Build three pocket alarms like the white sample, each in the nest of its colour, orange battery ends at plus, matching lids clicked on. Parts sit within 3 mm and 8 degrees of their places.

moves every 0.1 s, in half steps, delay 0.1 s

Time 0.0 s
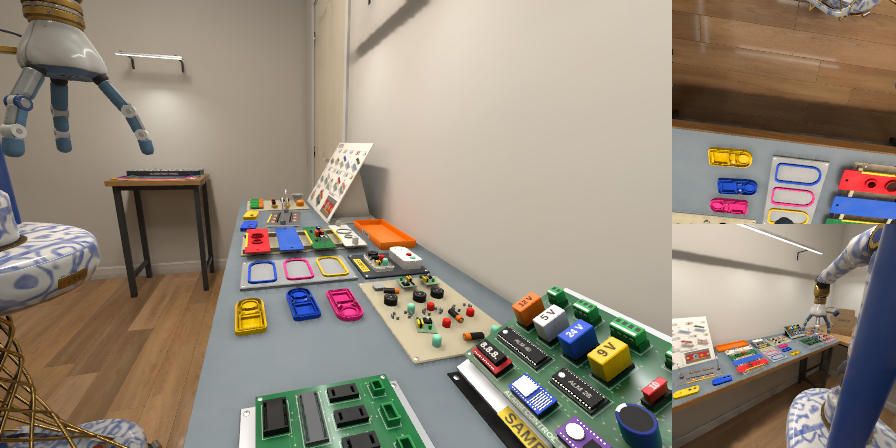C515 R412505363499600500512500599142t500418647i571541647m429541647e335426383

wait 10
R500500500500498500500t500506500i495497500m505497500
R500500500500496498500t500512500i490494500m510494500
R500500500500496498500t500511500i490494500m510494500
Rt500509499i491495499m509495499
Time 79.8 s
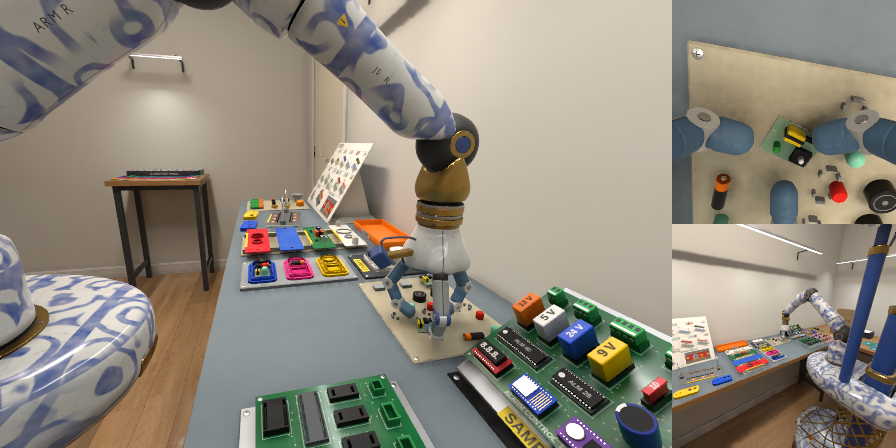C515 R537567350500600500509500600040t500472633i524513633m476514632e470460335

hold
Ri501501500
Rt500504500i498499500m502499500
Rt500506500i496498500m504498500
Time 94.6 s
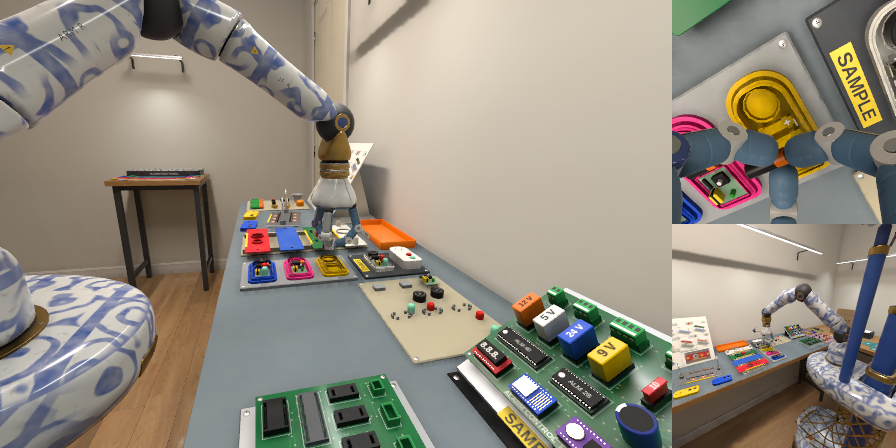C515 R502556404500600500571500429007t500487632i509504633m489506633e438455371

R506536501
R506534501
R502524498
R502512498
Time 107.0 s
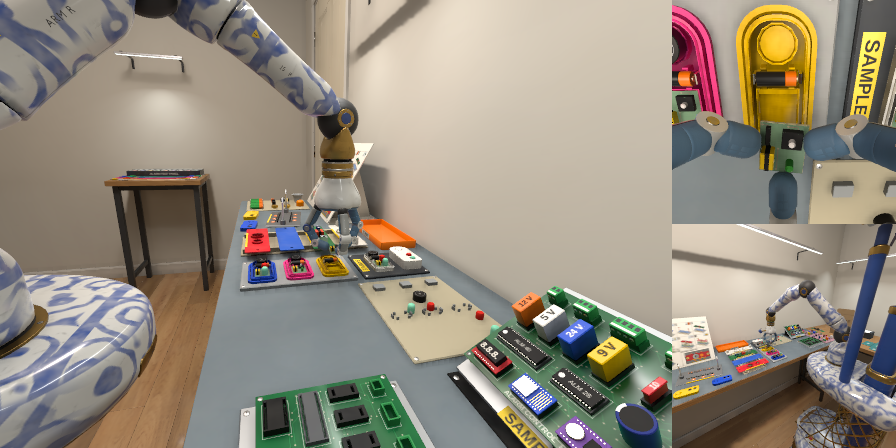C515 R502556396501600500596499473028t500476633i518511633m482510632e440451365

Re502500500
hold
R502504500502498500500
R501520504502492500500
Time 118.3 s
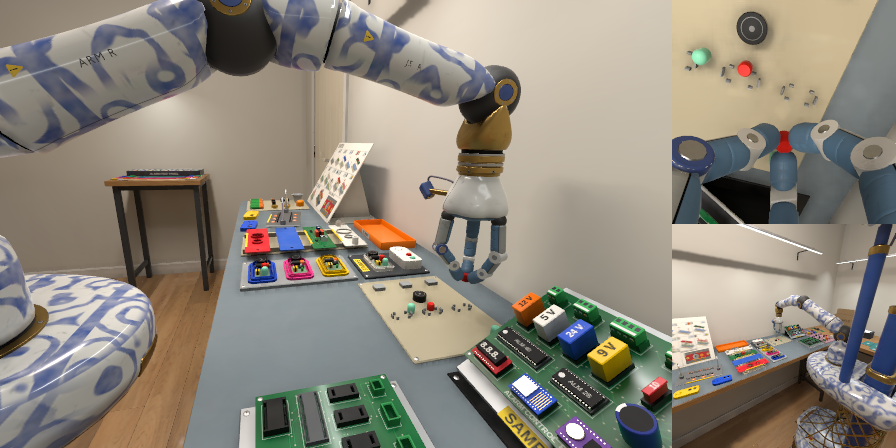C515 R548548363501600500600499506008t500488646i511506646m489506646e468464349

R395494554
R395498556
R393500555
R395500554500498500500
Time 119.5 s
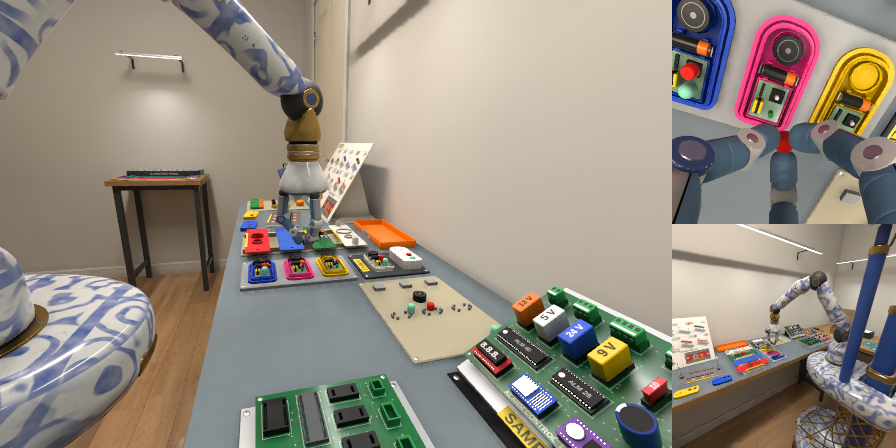C515 R486550395501600500600499508008t500488646i511506646m489506646e431440356

hold
hold
hold
R502520500
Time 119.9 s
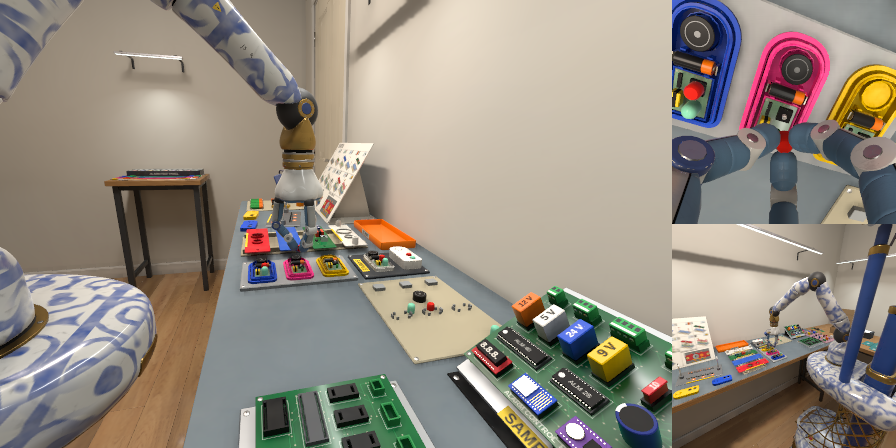C515 R485552395500600500600500508008t500488646i511506646m489506646e431441357

R500540500
R500538500e508516520
R500524500t500502499i496497498m504498498e503512513
R500512500t500501499i499499499m501499499e503506507
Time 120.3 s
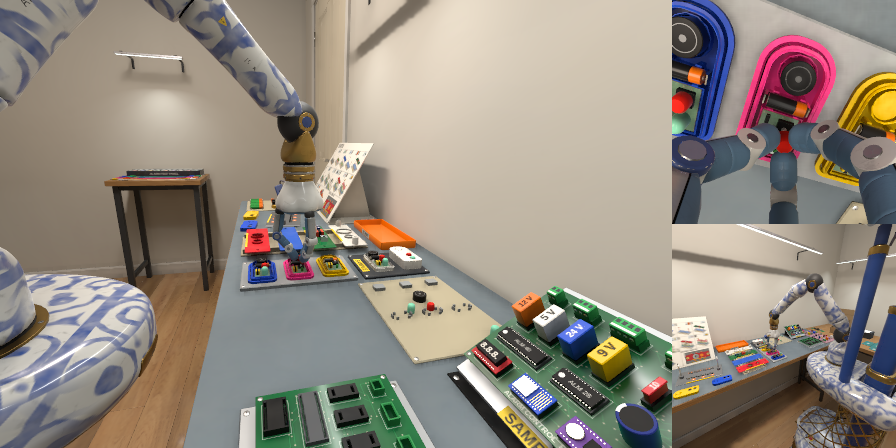C515 R485558395500600500600500508008t500488646i511506646m489506646e433444360

R500504500t500499500i501500500m499500500
Rt500499500i501501500m499501500
Rt500498500i502501500m499501500
Rm499501500
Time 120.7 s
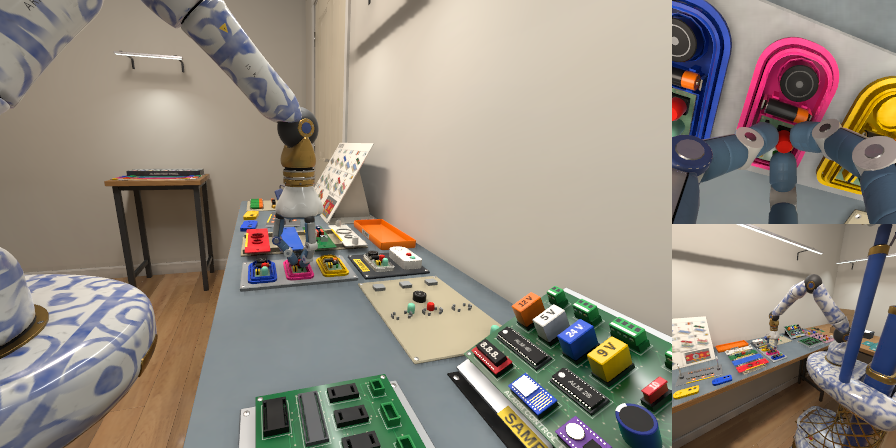C515 R485559395500600500600500508011t500487646i512507647m488506646e433444361

hold
Rt500499500
R500496500t500499500m499501500
R500486500
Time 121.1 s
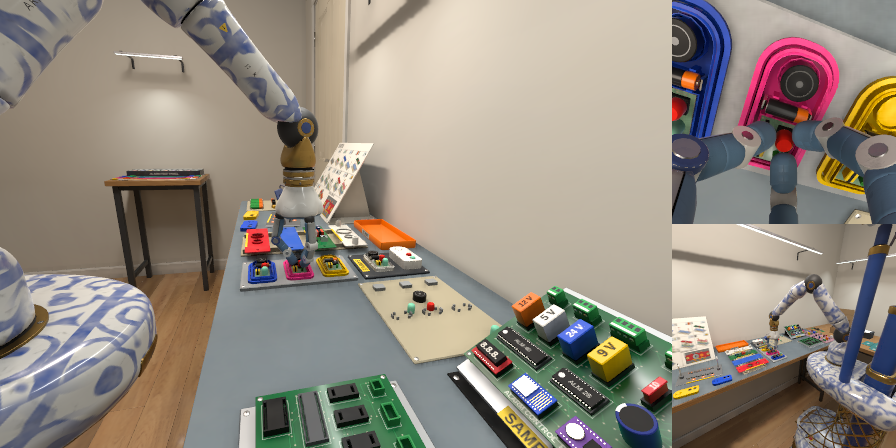C515 R485559395500600500600500508014t500485646i513507646m487507646e433444360

R502474500
R506468499500496500500
R514470501500494500500t500502500i498499500m502499500
R524478503500492500500t500504500i496498500m504498500
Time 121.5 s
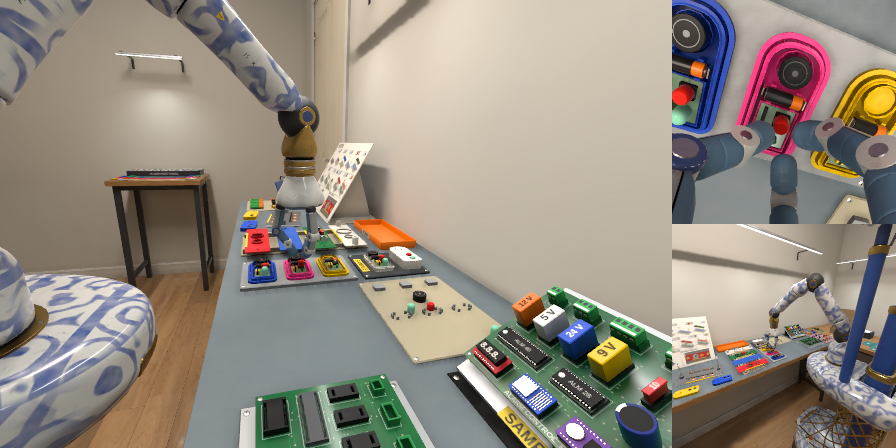C515 R487553396500600500599500510014t500485646i513507646m487508646e432442358

R532486503500490500500t500504500
R536494503500490500500t500504500i496498500m504498500
R538498504500488500500t500504500i496497500m504498500
R538500504500488500500t500504500i496497500m504498500
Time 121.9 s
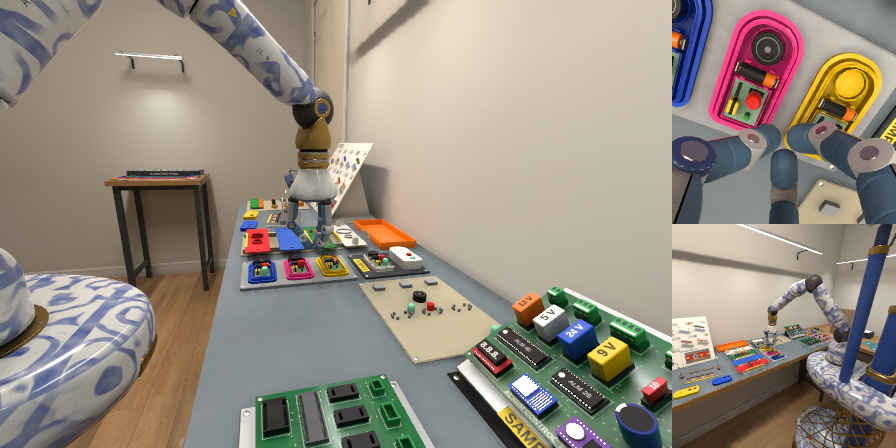C515 R494551396500600500598500518004t500490646i508505647m491505647e437444359

R536500505500490500500t500504500i495497500m504497500
R532504505500492500500t500505500m504497500
R528506504500494500500t500503498i495497497m505497497
R516504501500496500500t500505497i493496496m506496496
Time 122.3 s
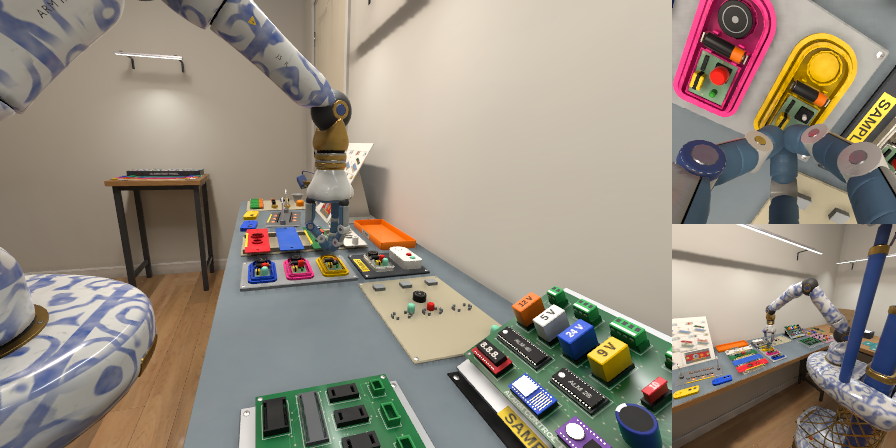C515 R501552397500600500597500525000t500492647i507504648m493504648e442448360

Rt500505497i493496496m507496496
hold
Rm506497497
R500502500t500505498
R500518502
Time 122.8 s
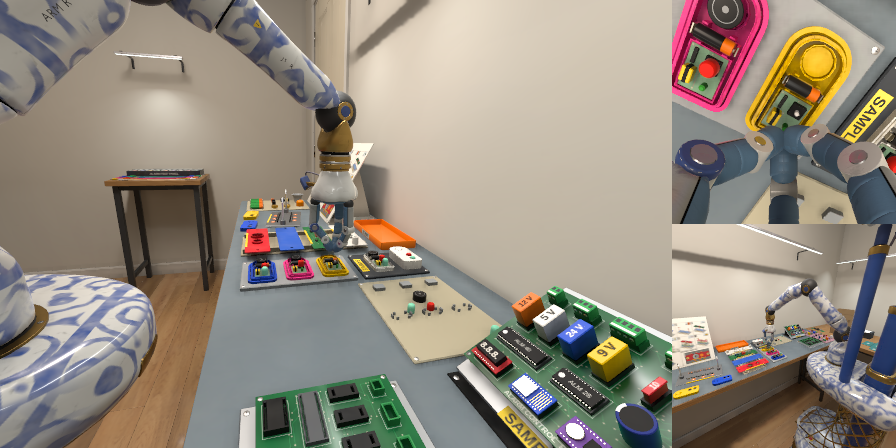C515 R502552397500600500597500525000t500492647i506503647m494504647e442448361

R500534502
R502534502
R500522500t500505498
R500510498
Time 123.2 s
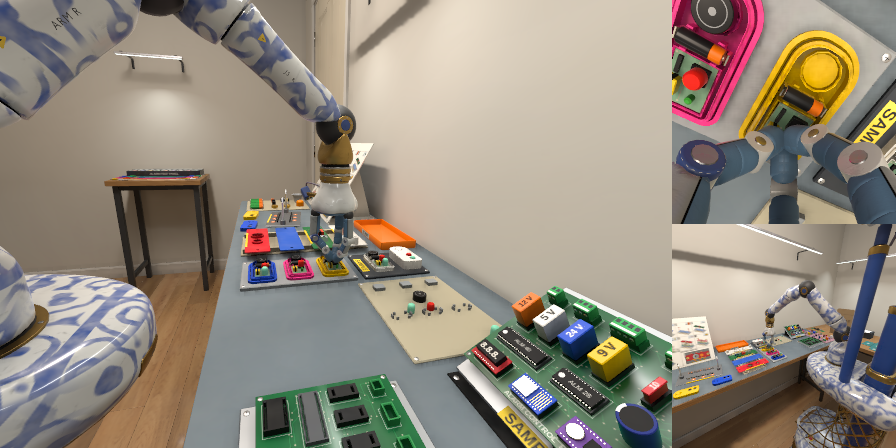C515 R502559398499600500597501525000t500493647i506504647m494504647e444451362

Rt500505497i492496495m507496496
Rt500504498i494496497m506496497
R501504496t500505498i492496496m507495496
Rt500505498
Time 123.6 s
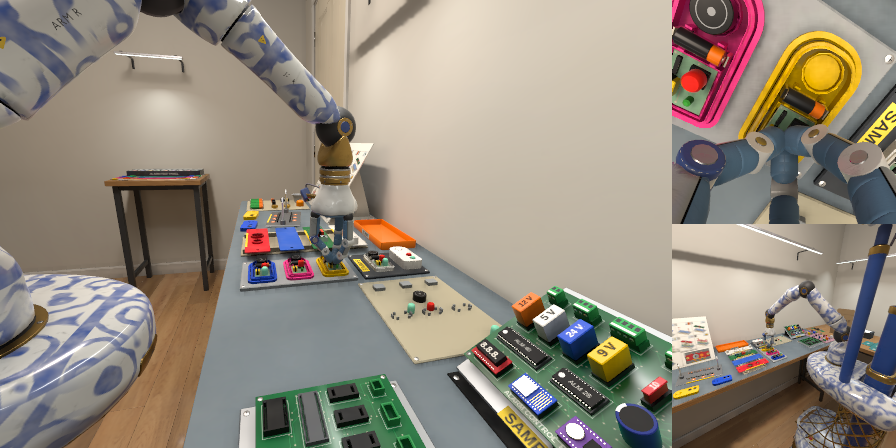C515 R502559397499600500597501525000t500493647i506504648m494504647e444451362

R501502496t500504498i494497497m505497497
hold
R500500498
R500488498t500503498
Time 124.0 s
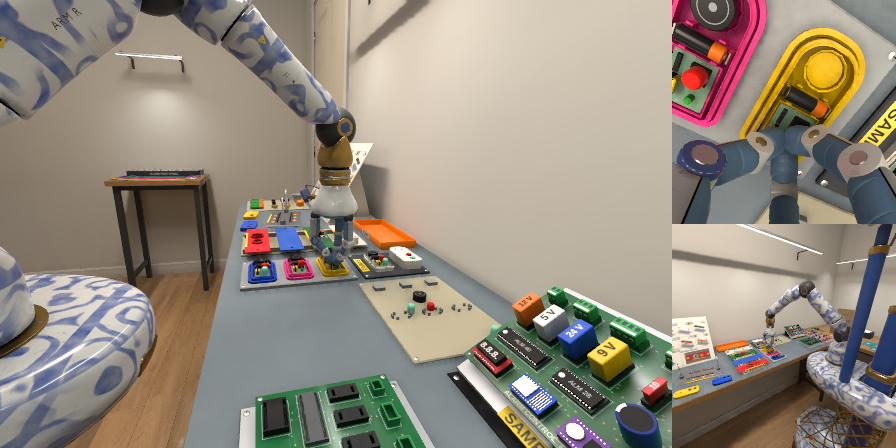C515 R502559397500600500597500525000t500493647i506504648m493504647e444451362

R500476500
R500468502
R499470504
R500480502
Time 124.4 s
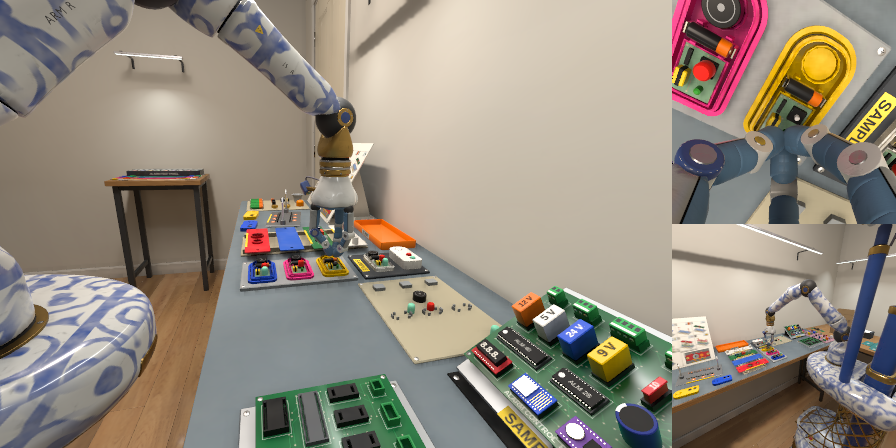C515 R502553397500600500597500525000t500492647i506504648m493504647e442449361

hold
hold
hold
R508488489500504500500t500502498i496498497m504497497
R522478474500510500500t500497499i501501498m499500498
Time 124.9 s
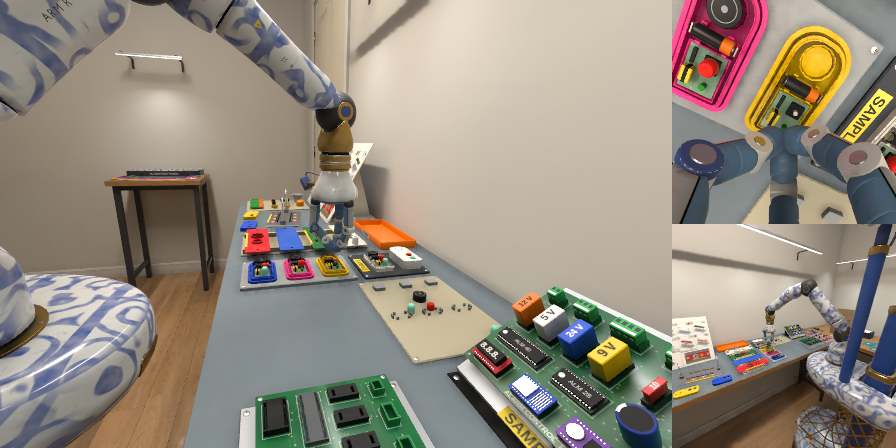C515 R502552397500600500597500525000t500492647i506504648m493504647e442448360

R541484451500518500500t500491500i507505499m493504499
R557494432500526500500t500490500i509506500m491505500
R565500424500530500500t500493501
R567500422500532500500m496503501
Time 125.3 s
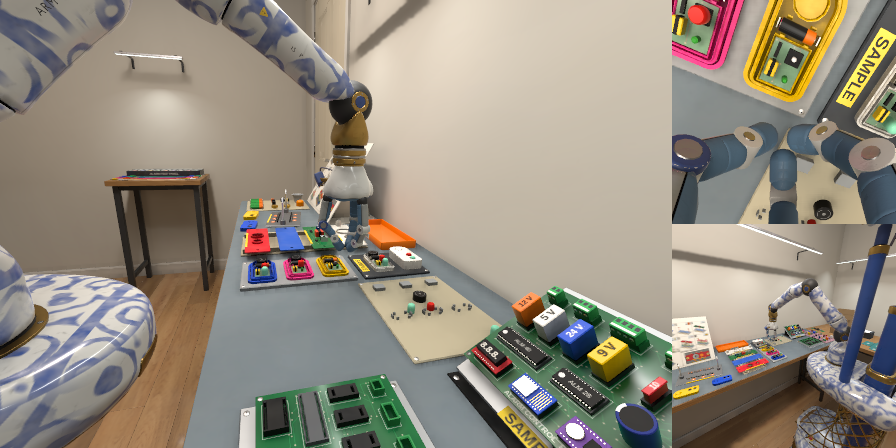C515 R512549386500600500600500510015t500483646i513508646m487507646e447448356

R567500424500534498500e533516488
R565500424500534498500
R562506425500532500500t500501500i499499500m501500500
R559514431500528500500i499499500
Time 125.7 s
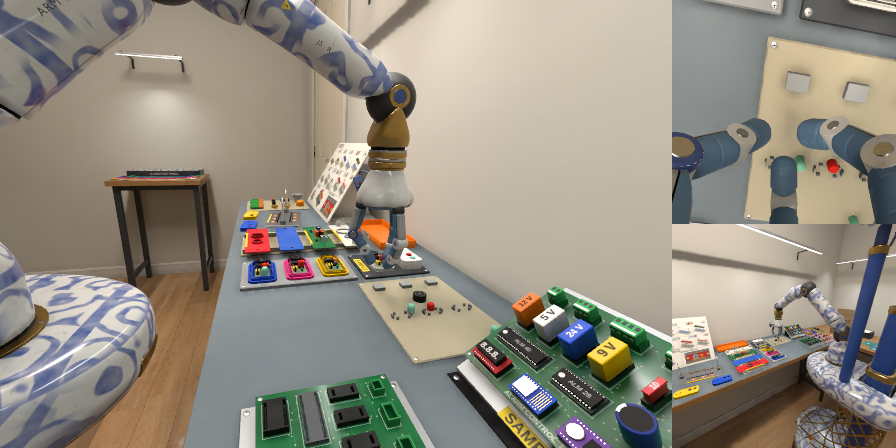C515 R524549371500600500599500487020t500482647i515510647m485509647e453451353

R540526453500520500500
R519530475498512498500
R506520491
R500508498
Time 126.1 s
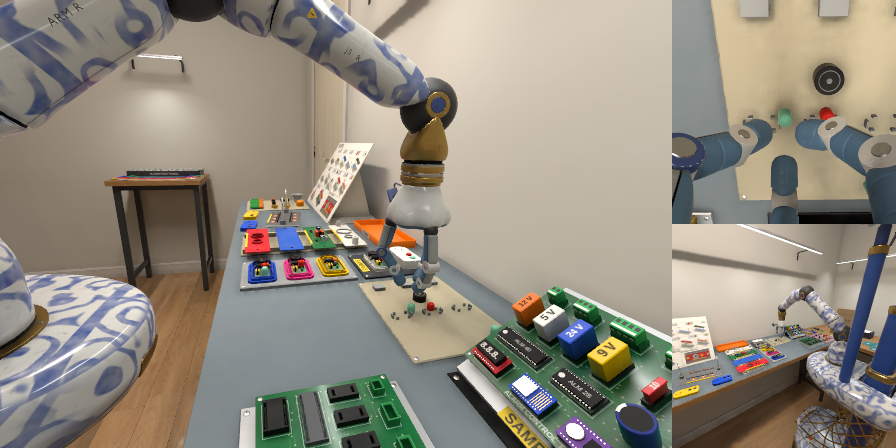C515 R533555360500600500596500471018t500483647i515509647m485509647e461457351

R500500500500500500500
hold
hold
R500518500
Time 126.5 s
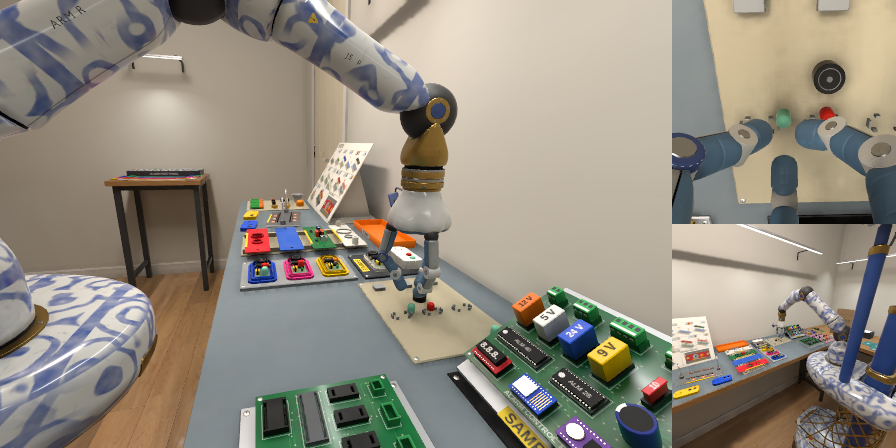C515 R533555360500600500596500471018t500483647i514509647m486509647e461457351

R500534500
R500536500
R500528500
R500516500
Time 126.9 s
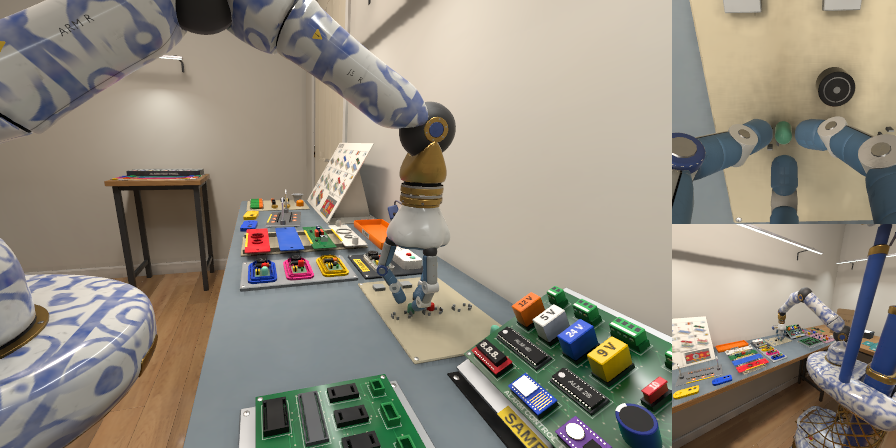C515 R533562360500600500596500471018t500483647i514509647m486509647e463460352

hold
hold
Rt500503500i497498500m502498500
Rt500505500i495497500m504497500
Rt500505500
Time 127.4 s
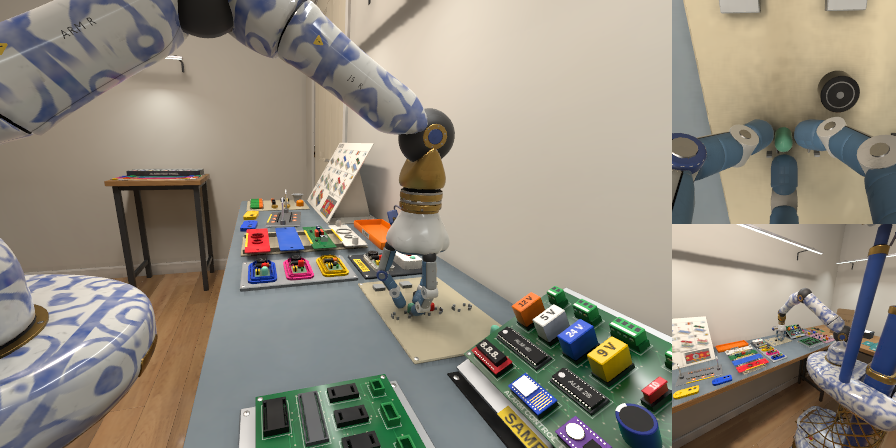C515 R533563360500600500596500471013t500485647i512507647m487507647e463460352

Rt500505500i495497500m504498500
Rt500505500m501500500
Rt500503498i496497497m504498497
R500496500t500504497i493496495m507496496
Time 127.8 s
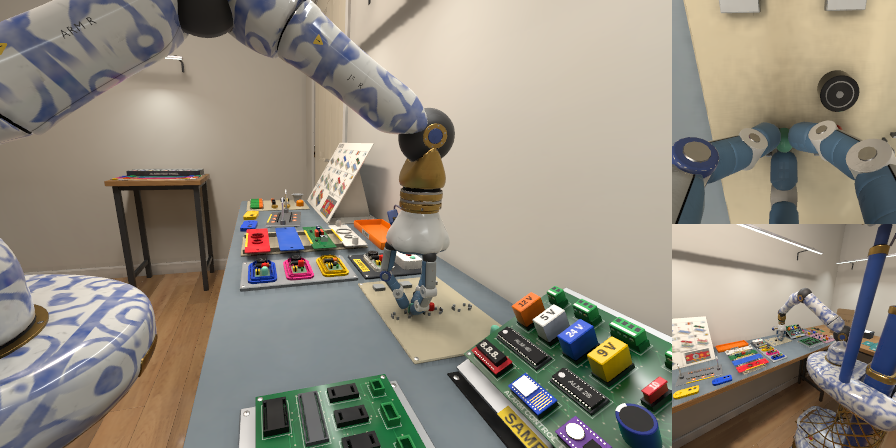C515 R533563360500600500596500471008t500489647i510506648m488507647e463460352

R500480500t500502498i495497497m506496497
R495458503m504497498
R477440514
R455434528t500502499i498499499m502499499
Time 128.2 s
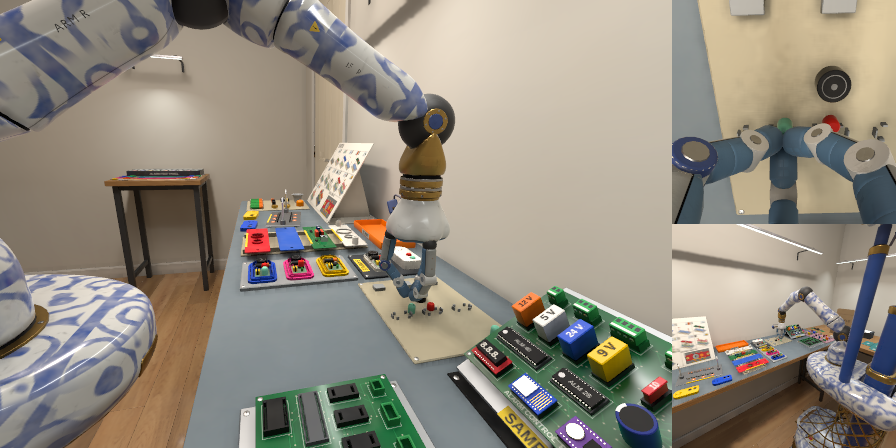C515 R532555362500600500596500471001t500491646i506504645m492504645e459455351

R434452542t500503501i498499501m502500502
R420476551500498500500
R411492557t500503501i497498501m503499501
R408496559t500501499i498499499m502499499
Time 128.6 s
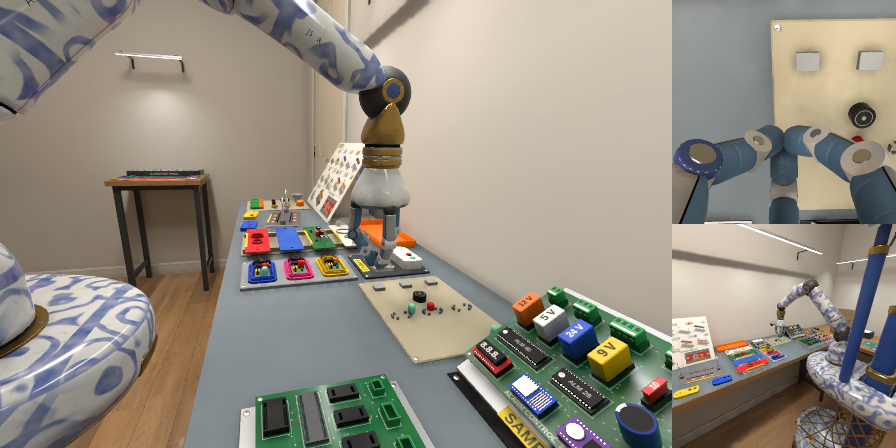C515 R515548372501600500596499472000t500492647i507504647m492504647e446446353

R417498554t500505498i494496497m506496497
R453500531
hold
R502500500502498502500
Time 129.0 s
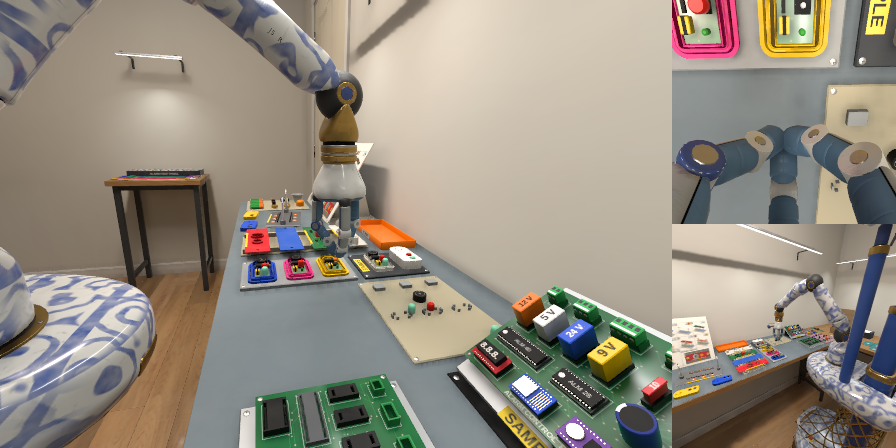C515 R504548379501600500596499472000t500492647i506504647m493504647e439443354

hold
R500500500
R502498498
R512492492t500502498i497498497m503499497
R526486481t500496499i503502499m497502499
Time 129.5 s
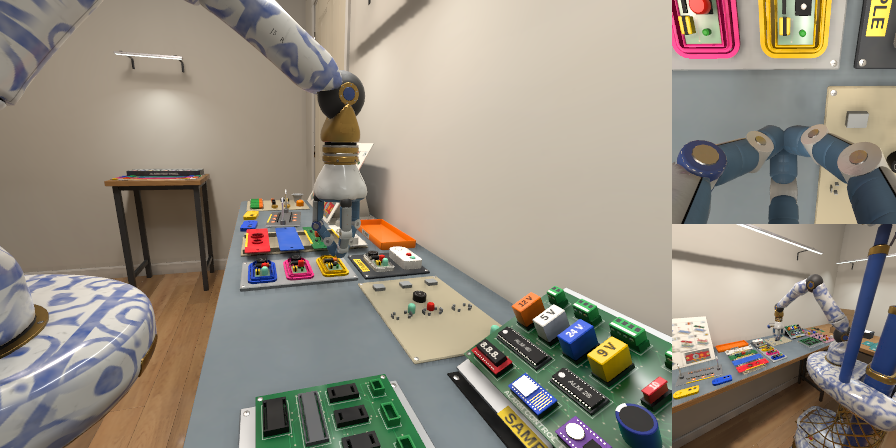C515 R505548379500600500596500473000t500492647i506504647m493504647e440443354

R550488465t500491499i508504499m493504499
R571494453498502500500i508505500m493504500
R582500448
R583506446500502500500
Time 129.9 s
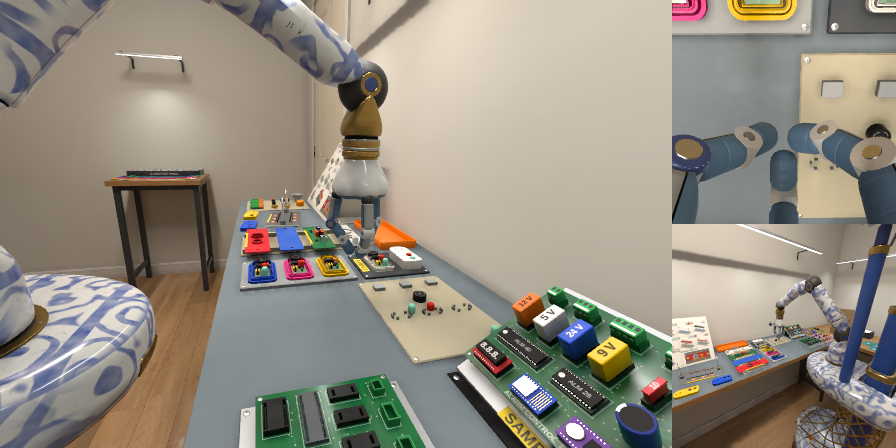C515 R517546371500600500596500472014t500484646i513507646m487507646e448447352

R576520448
R566536457
R545542472
R521540486500502498500
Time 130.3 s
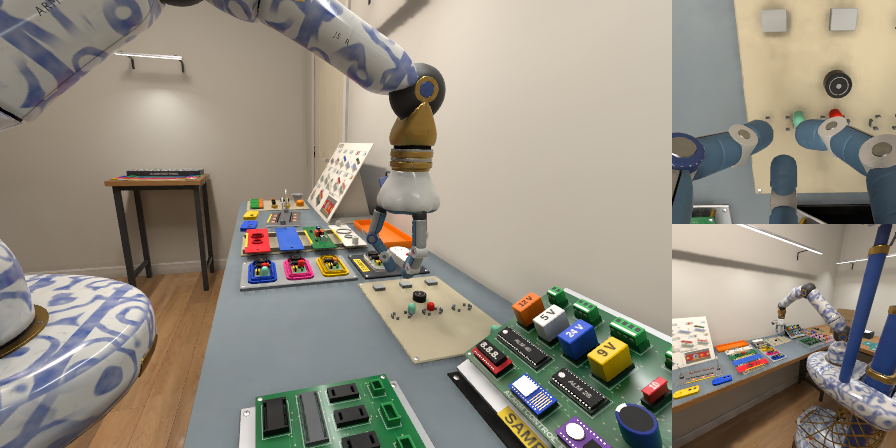C515 R532551361499600500596501472018t500483646i515509647m486508646e460455350

R505524495
hold
hold
hold
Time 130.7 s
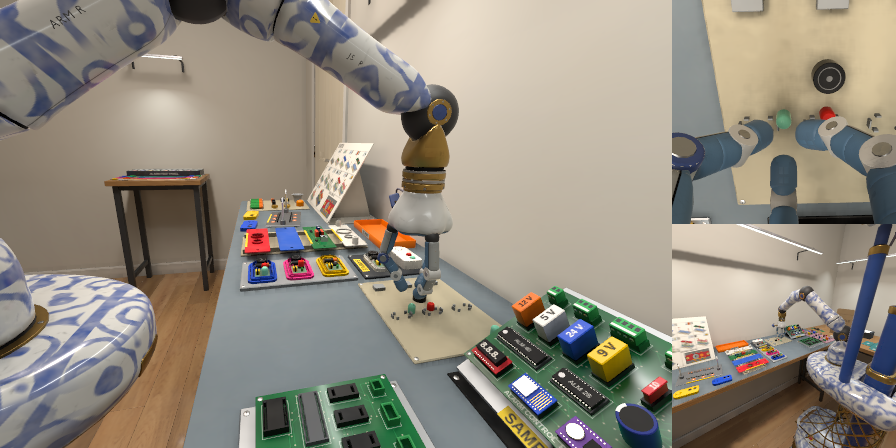C515 R534556360500600500596500471018t500483646i515509647m486508646e461457350

R500516500
R500532500
R500536500500498500500
R500530500
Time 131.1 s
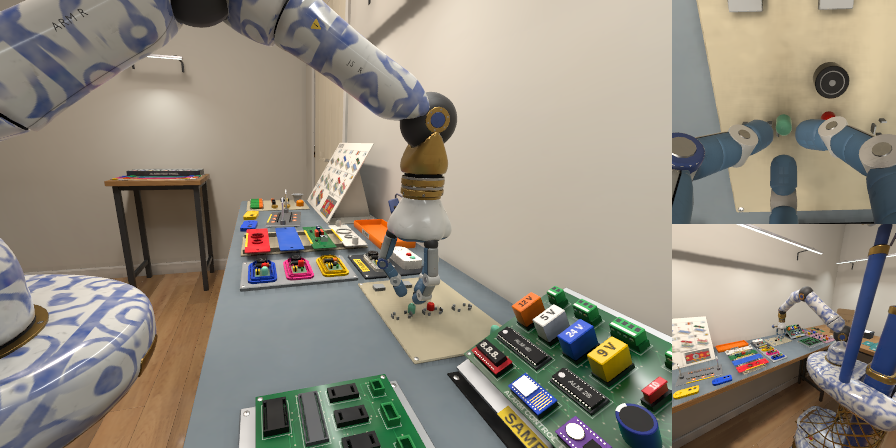C515 R534560360500600500596500471018t500483646i515509647m486508646e463459351

R500516500
hold
hold
Rt500502500i498498500m502499500
Rt500504500i496497500m504498500
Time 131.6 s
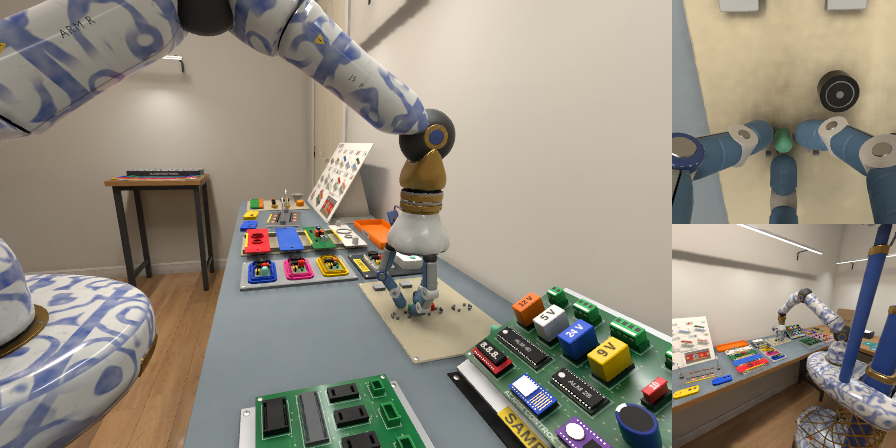C515 R534563360500600500596500472017t500484646i514509647m486508646e464460351

Rt500504500i496497500
Rt500504500i495497500m504498500
Rt500504500i495497500m504498500
Rt500501500i498499499m502499499
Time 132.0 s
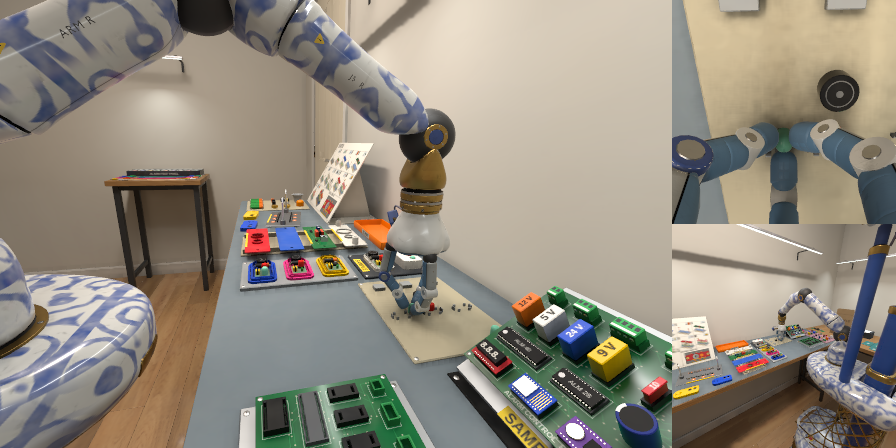C515 R534563360500600500596500472009t500488647i510506648m489506647e463460351

Rt500503498i495497496m506497496
Ri494497496m506496496
R498498500i495497497
R498480500
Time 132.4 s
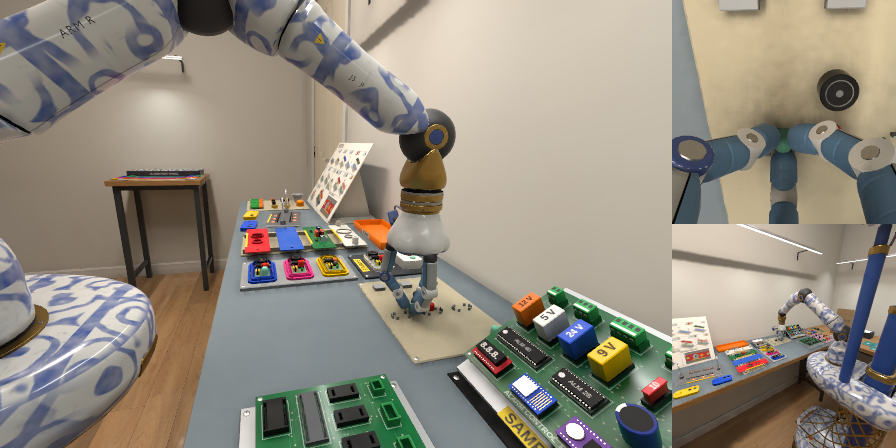C515 R534563360500600500596500472008t500488646i510506646m489506647e463459351

R495458503
R479438514m505498498
R455432528
R432450543
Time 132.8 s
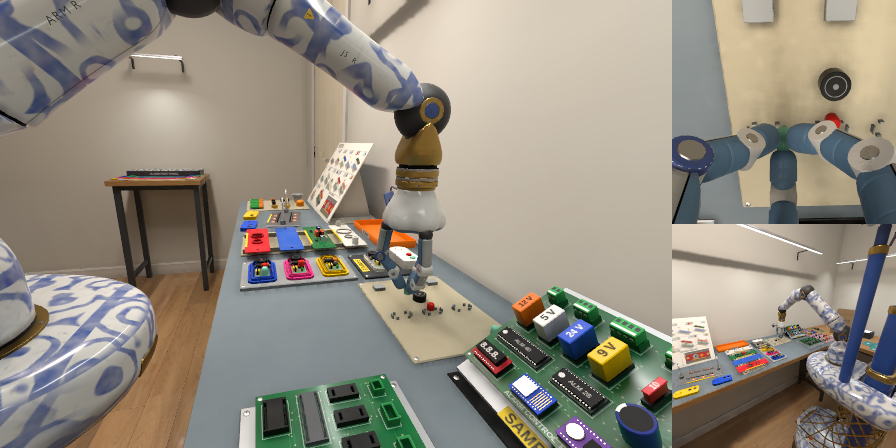C515 R529551363500600500596500472007t500488646i509505646m490505646e457452350

R418476552
R413494557500498500500
R410500559
R410500559500498502500e441478516
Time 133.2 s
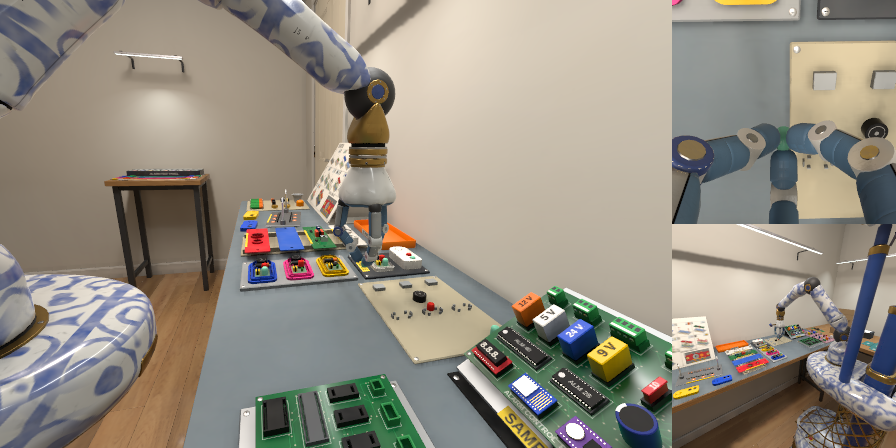C515 R510548375501600500596499473007t500488646i509505646m490506646e443444353

R410500559
R411500557
R415502554500498502500
R437514540
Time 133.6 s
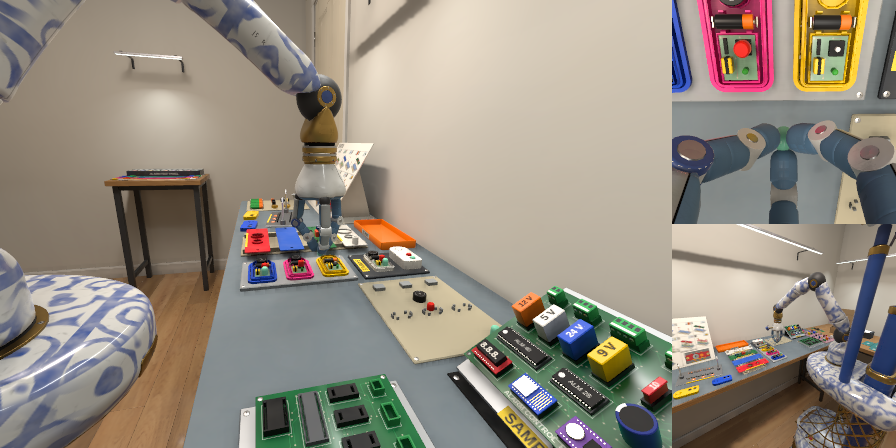C515 R491548387501600500597499474007t500488646i509505646m490506646e432440355

R464522525
R485516511
R495506503
hold
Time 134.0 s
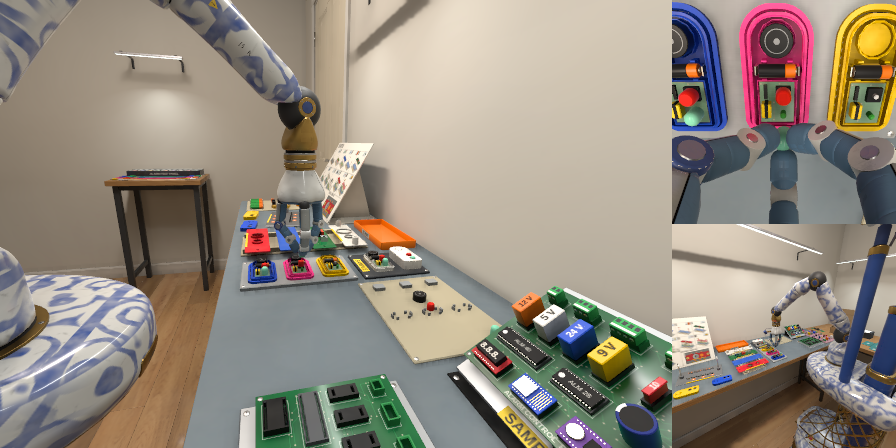C515 R486552391500600499597500474007t500488646i509505646m490506646e430441357

hold
R502518500
R502536500
R502534498i496498498m504497497
R500522498i497498499m503498498
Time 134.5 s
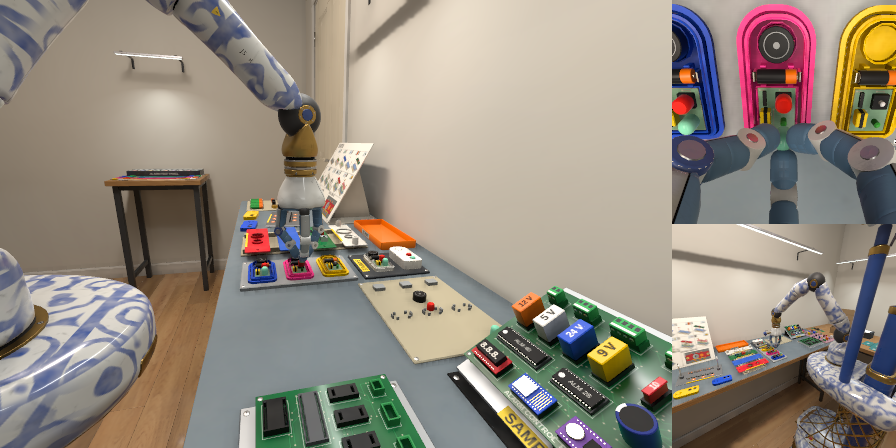C515 R486557391500600499597500474007t500488646i509505646m490506646e432443359

R498512500t500501500i499499500m501499500
Rt500499500i501500500m500501500
Rt500499500i501501500m499501500
Rt500498500i502501500m498501500
